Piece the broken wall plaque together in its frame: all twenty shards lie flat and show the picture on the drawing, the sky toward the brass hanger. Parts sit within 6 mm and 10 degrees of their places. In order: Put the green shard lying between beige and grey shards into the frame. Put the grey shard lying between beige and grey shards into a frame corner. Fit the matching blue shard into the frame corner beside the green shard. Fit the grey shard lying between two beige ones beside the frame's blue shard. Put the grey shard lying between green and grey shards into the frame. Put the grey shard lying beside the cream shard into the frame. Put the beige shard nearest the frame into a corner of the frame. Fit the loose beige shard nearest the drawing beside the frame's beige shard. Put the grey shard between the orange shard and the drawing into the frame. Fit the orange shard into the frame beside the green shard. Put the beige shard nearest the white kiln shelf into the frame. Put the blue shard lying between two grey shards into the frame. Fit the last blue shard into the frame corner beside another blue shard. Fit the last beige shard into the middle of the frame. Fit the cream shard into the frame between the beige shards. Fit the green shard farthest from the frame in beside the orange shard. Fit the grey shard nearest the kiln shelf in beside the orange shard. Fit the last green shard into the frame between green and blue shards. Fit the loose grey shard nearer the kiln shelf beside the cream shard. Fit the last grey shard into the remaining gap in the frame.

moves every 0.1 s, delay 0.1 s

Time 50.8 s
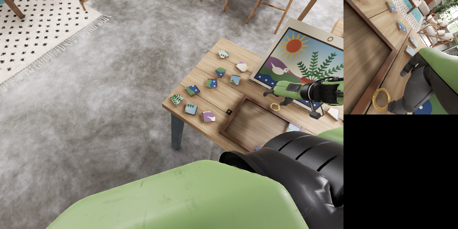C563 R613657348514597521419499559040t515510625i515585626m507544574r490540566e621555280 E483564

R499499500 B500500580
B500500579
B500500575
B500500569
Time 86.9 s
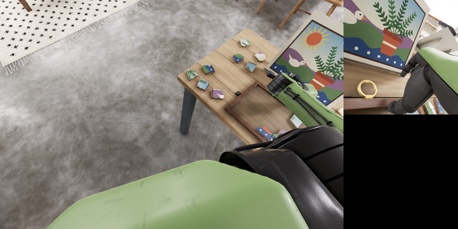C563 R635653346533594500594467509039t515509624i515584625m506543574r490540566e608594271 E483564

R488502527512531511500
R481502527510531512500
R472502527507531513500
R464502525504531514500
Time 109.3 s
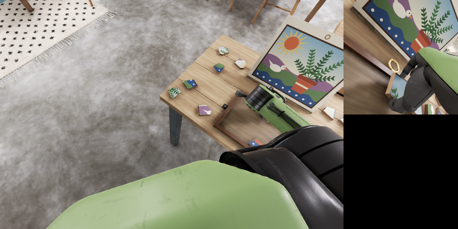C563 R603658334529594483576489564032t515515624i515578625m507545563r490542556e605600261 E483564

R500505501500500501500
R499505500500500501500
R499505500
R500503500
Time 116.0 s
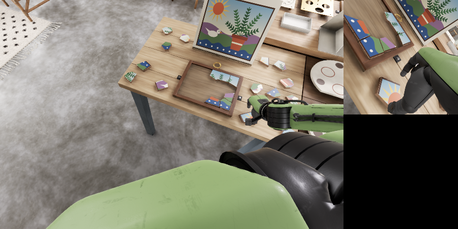C563 R584657331517599499500501600041t515509624i515585625m507544574r490540566e622559275 E483564

hold
hold
R501504499500499501500
R501509499501499502500
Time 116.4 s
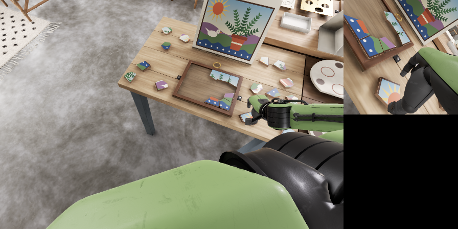C563 R585657330517599499500501600041t515509624i515585625m507544574r490540566e622559275 E483564

R501513498501498503500
R500514498501498503500
R500512499
R499508500502499501500t500504500i500495500e497519482
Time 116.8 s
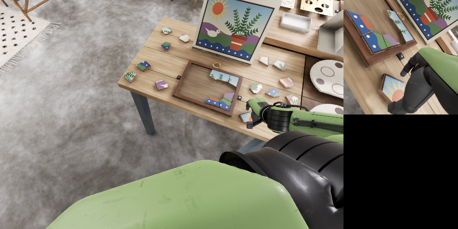C563 R585662330513599501497500600041t515509624i515585625m507544574r490540566e622568265 E483564

R500506501t500505500e496516483
R500504500t500505500i500495500
R500503499t500504500i500495500
Rt500503500i499500500
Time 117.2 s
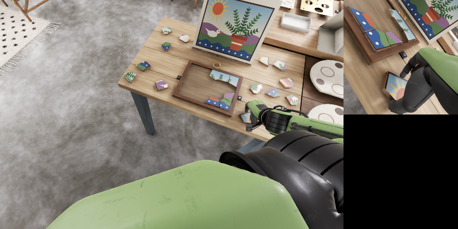C563 R585665330513599502496498600034t515513624i515580625m507544574r490540566e621573260 E483564

Rt500503500i500501500
Rt500502500i500497500
R500500500t501506499i501492499m500500498r500500498
Rt501510499i501487499m500500497r500500497
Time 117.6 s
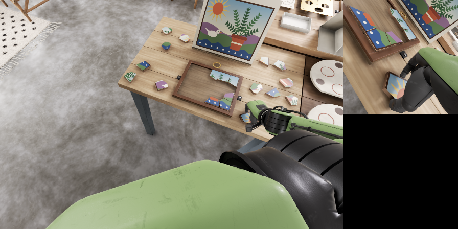C563 R585665330513599502497498600032t515515624i515579625m507544574r490540566e621573260 E483564

Rt501511499m500500497
Rt500512499i501488499m500500497r500500497
Rm500500497r500500497
R500497500m500500497
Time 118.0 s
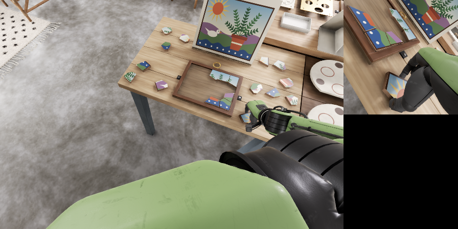C563 R585665330513599502497498600030t515516624i515577626m507544570r490540562e621574260 E483564

R500494500499501500500i501488498m500500497r500500497
R500491501499501499500
R500491501499501499500m500500497r500501497
R502492503501506499500
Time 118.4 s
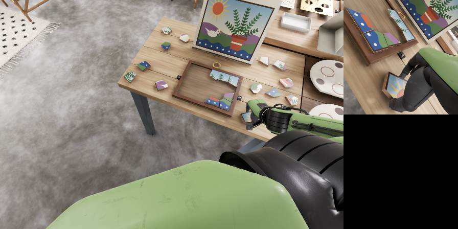C563 R585662330514599501498499600030t515516624i515577625m507544567r490540559e621570263 E483564

R506494505503512499500t501512498m500500497r500501498
R510495508505519499500
R512494511507525499500
R513494513507531498500m500501499r500502499
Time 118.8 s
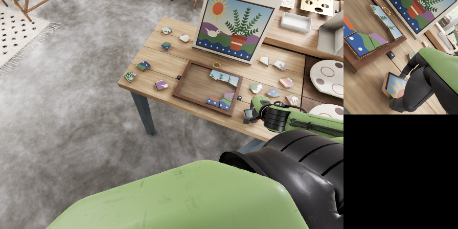C563 R588660333515599503518494598030t515515624i515577625m507544563r490541557e621571263 E483564

R512493514506534499500
R511493513505534499500
R510493512503533500500
R508494509501529500500
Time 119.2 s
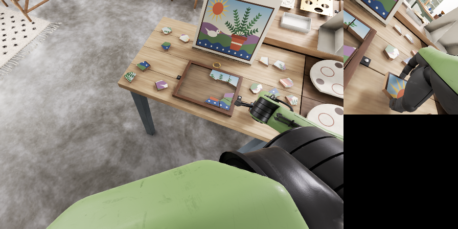C563 R593658338518598503561487578030t515515624i515577625m507545563r490543556e613591257 E483564

R505494507499524500500
R504495504498516499500
R503496503499511500500
R502498501
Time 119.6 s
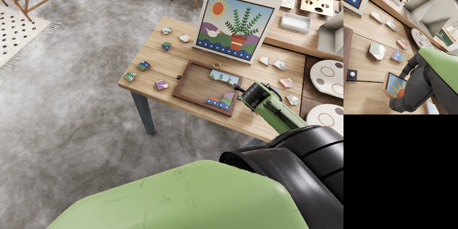C563 R595656340517598496583488555030t515515624i515577625m507545563r490543556e602604263 E483564

hold
hold
hold
hold
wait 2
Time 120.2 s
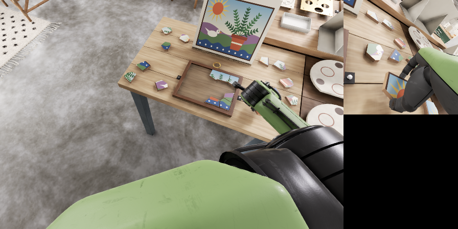C563 R596656340517598496584488554030t515515624i515577625m507545563r490543556e602604263 E483564

R500499499
hold
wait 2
B503500504
B512500516
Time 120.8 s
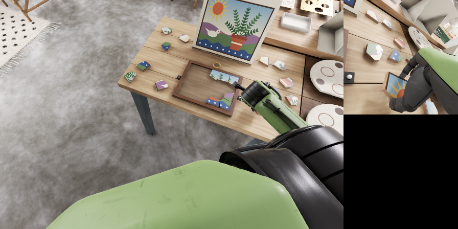C563 R596656340517598496583488554030t515515624i515577625m507545563r490543556e602604263 E483564

B524501534
R498500504499500500500 B535502551
R497500505 B544503563
B550503569
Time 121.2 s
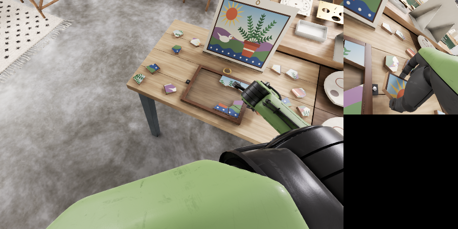C563 R595655341517598496583488554030t515515624i515577625m507545563r490543556e600604269 E483564

R498499501 B551503569
B547503565
B540502557
R500499498 B531502543
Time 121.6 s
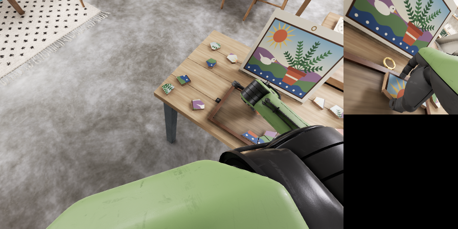C564 R595656340517598495584488554030t515515624i515577625m507545563r490543556e601604266 E483564

R501499497 B519501525
hold
R502499496
hold
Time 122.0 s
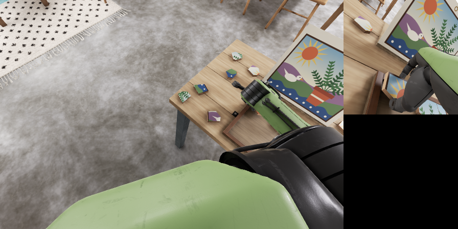C564 R596656340517598495584488554030t515515624i515577625m507545563r490543556e602604262 E483564

hold
R499500502500500500500
R499500501
hold
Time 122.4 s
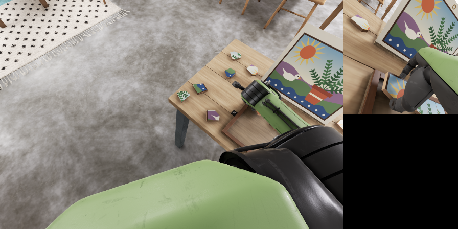C563 R596655340517598496584488554030t515515624i515577625m507545563r490543556e602604263 E483564

hold
hold
hold
R499506498499500501500
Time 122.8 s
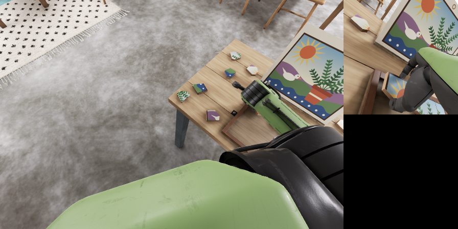C563 R596655340517598496584488554030t515515624i515577625m507545563r490543556e602604263 E483564

R499511496498499501500
R500510497
R500506499500500501500
R500504500
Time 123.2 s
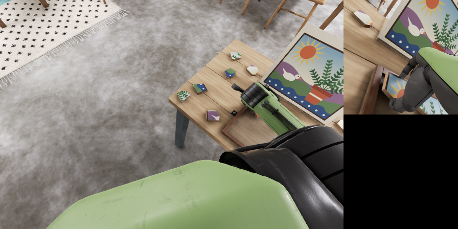C563 R595659339516599494583490554030t515515624i515577625m507545563r490543556e601605262 E483564

R500503500
R500503500
R499503500499500501500
hold
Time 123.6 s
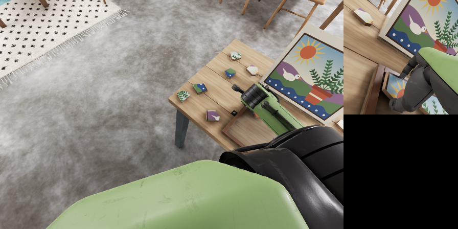C563 R596660339515599494584490554030t515515624i515577625m507545563r490543556e601605262 E483564

R499500501500500500500
R500500502
R500500502
hold
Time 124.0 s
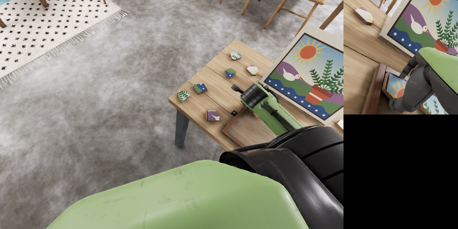C563 R595661340515599494584491554030t515515624i515577625m507545563r490543556e600606262 E483564

hold
R500500501
R500501501
R500501501
Rt501509499i501492499
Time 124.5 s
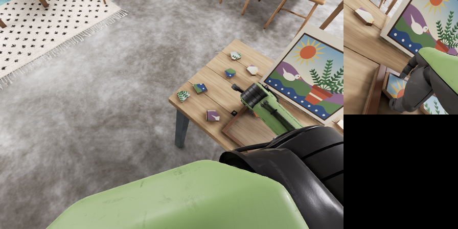C563 R596661340515599494584491554030t515515624i515577625m507545563r490543556e600606263 E483564

Rt500503500i500497500
Rt500499500i500501500
Rt500498500i500502500
Rt500498500i500503500
Rt500498500
Rt500499500i500503500
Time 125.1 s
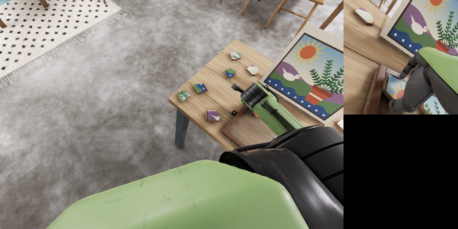C563 R596661340515599494584491554035t515512624i515579625m507545563r490543556e600606263 E483564

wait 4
Ri501501500
hold
hold
hold
R499495500500500499500
R499489502500500498500
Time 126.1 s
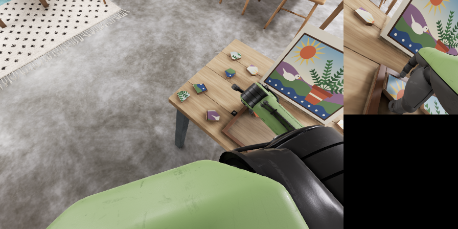C563 R596661340515599494584491554036t515512624i516582625m507545563r490543556e600606263 E483564

R501487511500498498500i499500500m500499504r500499503
R502488522499496498500t500499500m500498507r500497506
R504486534498495498500m500498508r500497507
R505482543497493497500m500500506r500498506
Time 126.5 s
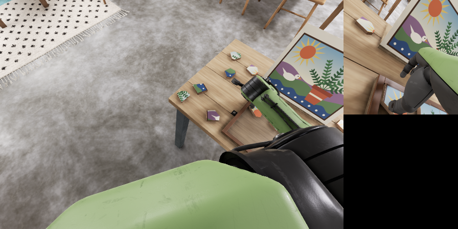C563 R596656346518598493581489557036t515512624i515582625m507543568r490541560e600606266 E483564

R505477549497492497500m500501505r500500504
R506472552497491497500r500500503
R506467552496490497500
R506464550496490498500
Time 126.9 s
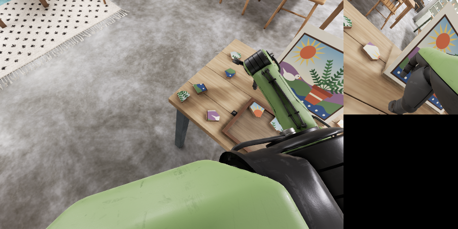C563 R599644370523597490572490568037t515511624i515582625m507544574r490540566e592606286 E483564

R505462547496490498500
R504462543497490498500
R504465536497490499500
R503471527498492499500
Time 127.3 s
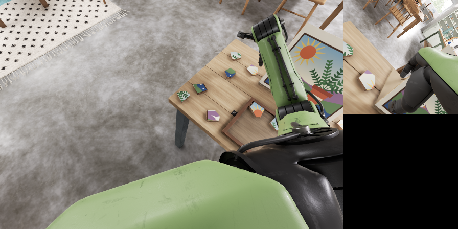C563 R601630386526596488563492577037t515511624i515582625m507544574r490540566e586602299 E483564

R502479518499494499500
R501486511500496499500
R501493506
R500497502
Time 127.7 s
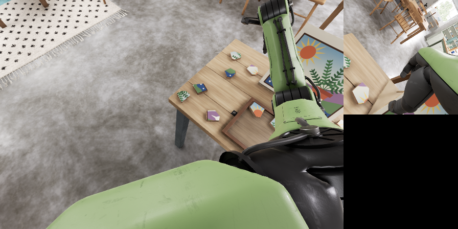C563 R602622393528595489557493582037t515511624i515582625m507544574r490540566e583597307 E483564

R500499500500500500500
hold
B500500499
B496500491
B488500477
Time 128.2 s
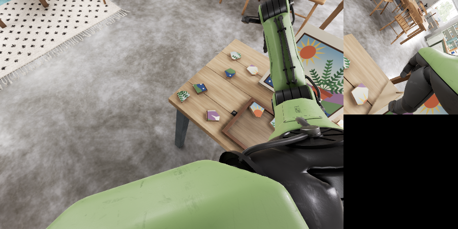C564 R602622393528595488556493582037t515511624i515582625m507544574r490540566e583597307 E483564

B479501462
R503498496 B472501452
B467501445
B464501439
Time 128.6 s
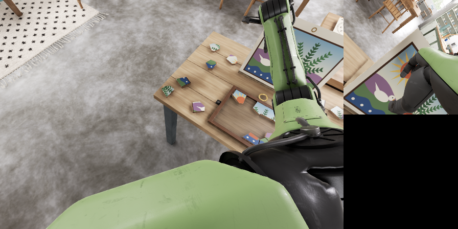C563 R602622393528595488557493582037t515511624i515582625m507544574r490540566e580597311 E483564

R499500500 B463502433
B465502433
B468501439
R499500500500500500500 B472501450
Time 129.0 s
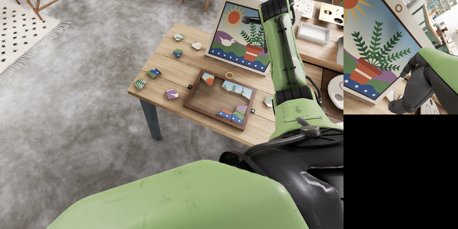C563 R602622394528595489557493582037t515511624i515582625m507544574r490540566e583597308 E483564

R497500501 B479500462
B488500477
R498500502
R497501503
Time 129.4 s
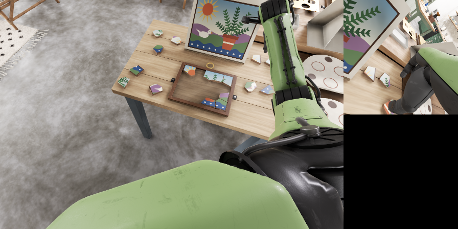C563 R602622394528595489557493582037t515511624i515582625m507544574r490540566e583597309 E483564

hold
R500499499
hold
hold
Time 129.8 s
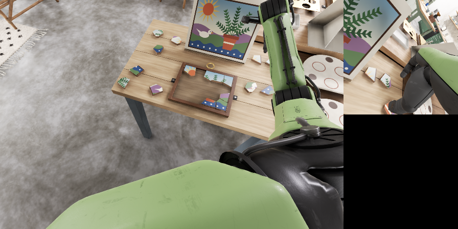C563 R602622393528595489557493582037t515511624i515582625m507544574r490540566e583597308 E483564

hold
hold
hold
hold
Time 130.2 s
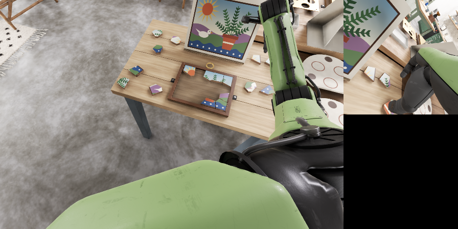C563 R602622393528595488557493582037t515511624i515582625m507544574r490540566e583597307 E483564

R503500505500500501500
R506501511499500502500
R510502518499500503500
R514503524499499503500
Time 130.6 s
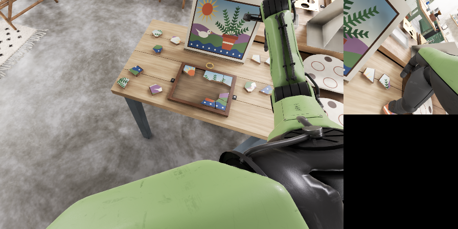C563 R603622396526596487557495582037t515511624i515582625m507544574r490540566e582596310 E483564

R517502528499498504500
R519501530499498505500
R518499529501497505500
R516499526503496505500
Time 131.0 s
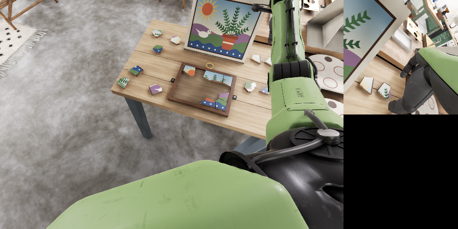C563 R611623409519597487554501584037t515511624i515582625m507544574r490540566e576583323 E483564

R512498520503496504500
R509497515504497503500
R506497510504498502500
R505498506503498501500
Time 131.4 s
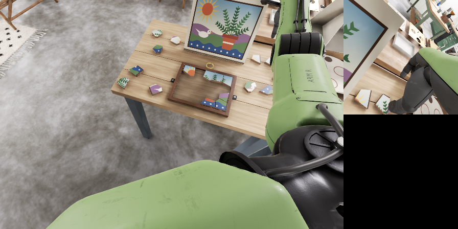C563 R615622416514599492551500586037t515511624i515582625m507544574r490540566e574571329 E483564

hold
hold
R500500500
hold
hold
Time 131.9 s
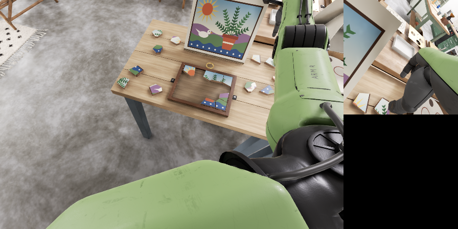C563 R616622417514599493550499587037t515511624i515582625m507544574r490540566e574569330 E483564

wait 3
R499500499
hold
hold
R500500500500500500500
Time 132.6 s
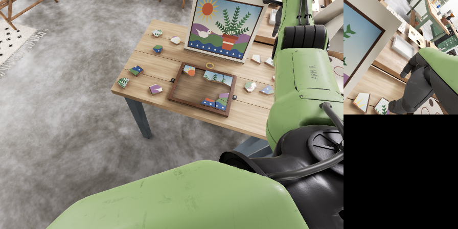C563 R616622417514599493550499587037t515511624i515582625m507544574r490540566e574569329 E483564

hold
R500501500
R499506500e500506500
R499513500e500514500
R500520500e500520500
R500525500e500522500
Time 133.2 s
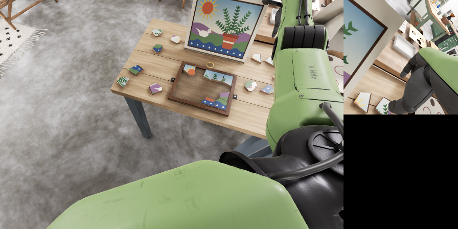C563 R616623417514599493550499587037t515511624i515582625m507544574r490540566e574569330 E483564

R500525500e500521500
R500523500e500521500
R500521500e500521500
R500521500e500521500
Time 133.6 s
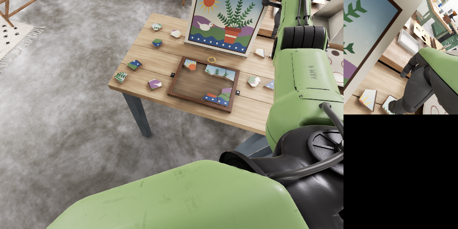C563 R616624417514599493550499587037t515511624i515582625m507544574r490540566e574569329 E483564

R500521500e500521500
R500520500e500521500
R500521500e500521500
R500521500e500521500
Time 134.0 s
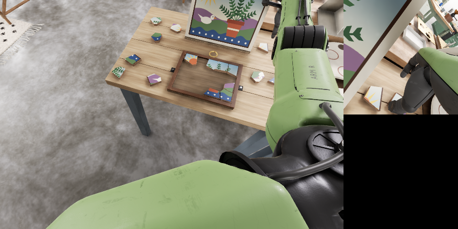C563 R616624417514599493550499587037t515511624i515582625m507544574r490540566e574569329 E483564

R499521500e500521500
R499519501e500520500
R499517500e500521500
R500512500e501518500
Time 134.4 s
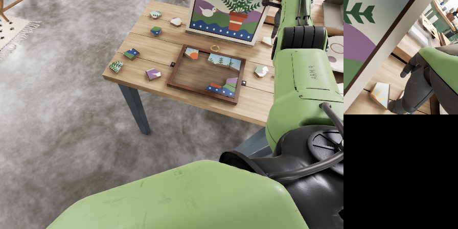C563 R616624417514599493550499587037t515511624i515582625m507544574r490540566e574569329 E483564

Re501510500
hold
hold
hold
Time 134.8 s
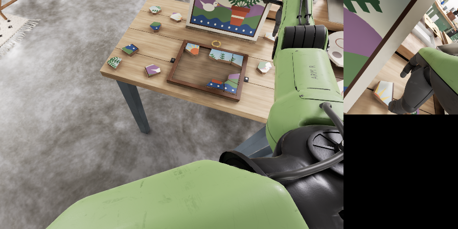C563 R616622417514599493550499587037t515511624i515582625m507544574r490540566e574569329 E483564

hold
R497507500500499500500
R495513501500498500500
R494517501500497501500
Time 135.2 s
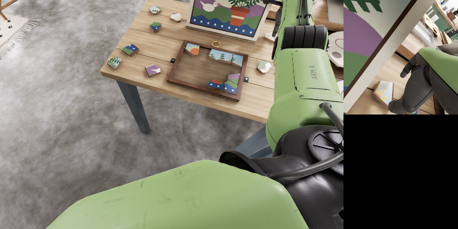C563 R616623417515599493550499587037t515511624i515582625m507544574r490540566e574569329 E483564

R495517501500497501500t500504500i500496500
R497514500t500505500i500495500
R499510500501499500500t500505500i500495500
R500506500t500504500i500495500
